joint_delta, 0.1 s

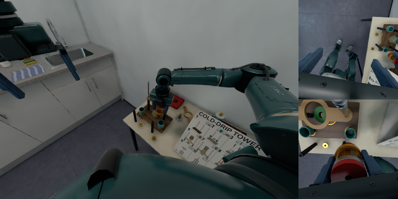R joints 81 49 -92 109 82 -83 105, 425 -195 230, -1 1 -100, -69 -73 0, 58. L joints 122 40 -90 104 -61 103 -93, 389 152 514, 0 0 -100, 33 -94 0, 110. Torso joints 476. Base. Head -18 45. Camera 107 -26 666, 67 -22 -71, -32 -95 0

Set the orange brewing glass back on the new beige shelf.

R506454504420506500510495 B500500500 E500500
